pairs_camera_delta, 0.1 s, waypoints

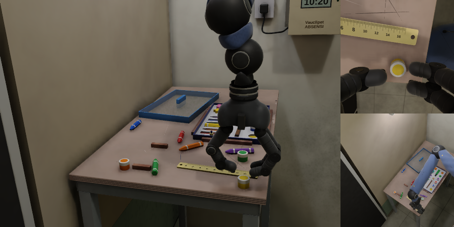R 167 133 813, 6 95 32, 96 4 -29, 29, tips 0 -26 158, 15 25 161, -15 25 161. Base. Camera 437, -5 -94 -32

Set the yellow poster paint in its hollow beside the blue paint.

position x=+1 y=+12 z=+5 grip=+1 thumb thumb_x=+0 thumb_y=+0 thumb_z=+0 index index_x=+0 index_y=+0 index_z=+0 middle middle_x=+0 middle_y=+0 middle_z=+0 | base forward=+0 left=+0 turn_left=+0.0
